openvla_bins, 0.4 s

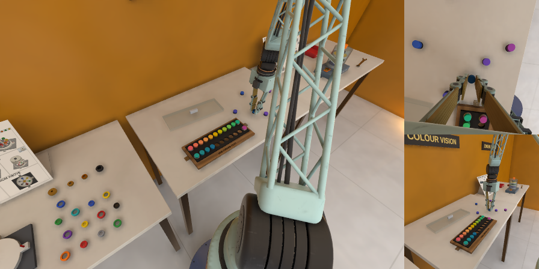R 314 -153 1100, 0 65 76, 58 62 -53, 23. Camera 1645, 0 -65 -76

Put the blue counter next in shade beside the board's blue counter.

85 148 85 128 128 128 0
